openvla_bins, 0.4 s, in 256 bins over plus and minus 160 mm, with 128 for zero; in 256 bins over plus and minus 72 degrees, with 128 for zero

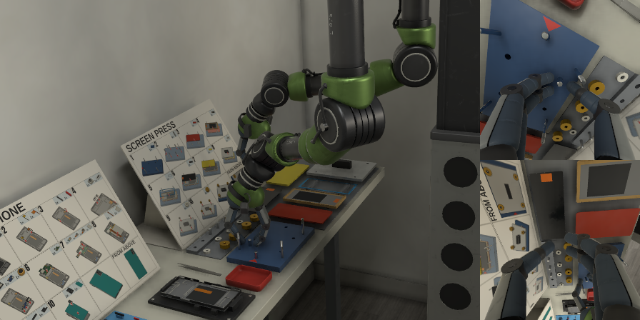R 46 20 1806, 8 93 36, 88 10 -46, 16, tips 0 -17 145, 12 16 147, -12 16 147. L 23 191 1634, 8 94 34, -99 3 16, 19, tips 0 19 146, 12 -18 147, -12 -16 147. Base. Camera 1599, -8 -93 -36

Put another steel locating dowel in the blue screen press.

128 128 128 128 128 128 32 128 128 128 128 128 128 128 128 128 105 112 141 128 128 128 22 128 124 127 128 130 127 128 130 127 128 128 128
